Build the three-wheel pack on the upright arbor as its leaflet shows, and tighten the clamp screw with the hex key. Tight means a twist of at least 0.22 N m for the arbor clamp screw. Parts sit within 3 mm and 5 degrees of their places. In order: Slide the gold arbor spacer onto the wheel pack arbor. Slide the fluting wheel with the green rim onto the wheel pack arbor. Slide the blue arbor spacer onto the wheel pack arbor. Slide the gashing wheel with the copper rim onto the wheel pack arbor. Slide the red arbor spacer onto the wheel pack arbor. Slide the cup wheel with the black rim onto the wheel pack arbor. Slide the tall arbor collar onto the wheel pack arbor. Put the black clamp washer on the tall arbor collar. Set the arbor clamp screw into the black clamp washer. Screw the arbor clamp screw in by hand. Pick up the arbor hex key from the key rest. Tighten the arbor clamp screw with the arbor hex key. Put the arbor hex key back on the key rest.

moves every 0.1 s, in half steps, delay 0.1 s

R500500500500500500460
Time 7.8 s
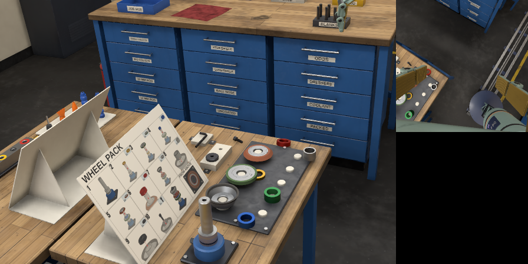C531 R623649631496594535600506496176e706511536

R494504499500502500460
R485512493500504500460
R469526487498508500500
R452540478496512502460
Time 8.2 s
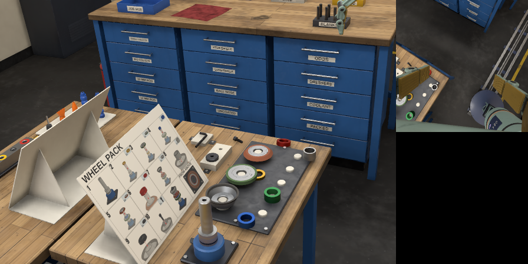C531 R621650630497594535600506493159e704511536

R435556471494518504460
R425566464492524505460
R418570461490528505460
R416572461491530507460
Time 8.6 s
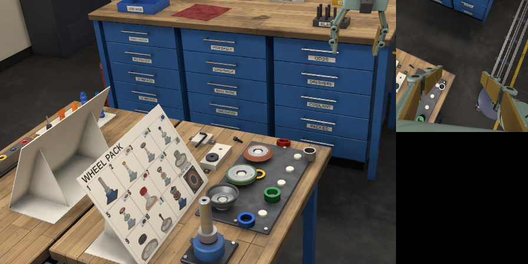C531 R608662624500595532597507478101e691513544

R418570461489532509470
R418570461489534509500
R419572463487536509500
R419570463487536509500
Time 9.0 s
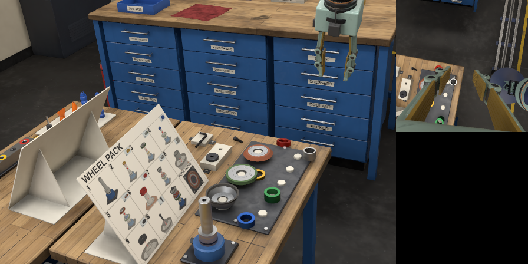C531 R591677616504597526589508455064e670518552

R421568463487536509500
R423568464489536509500
R423568464489536511500
R423568464489536511500
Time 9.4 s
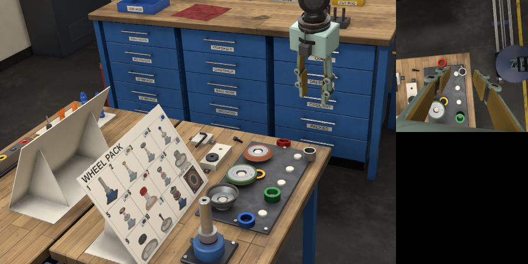C531 R574691608506598518573508432064e649525559

R421568463489536511500
R419570463489536511500
R419570463489536511500
R417572463489534511500
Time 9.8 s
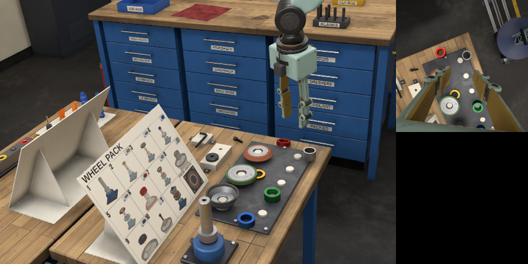C531 R558705601505599510552506415064e632535562

R416572461489532509500
R418572461491530509500
R423568464491526509500
R431560468493520509500
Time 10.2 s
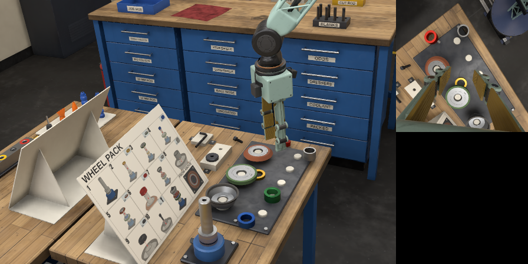C531 R543718594504600504533502406064e614547565

R446544476495514508500
R462530483
R479514492499502506500
R492506497
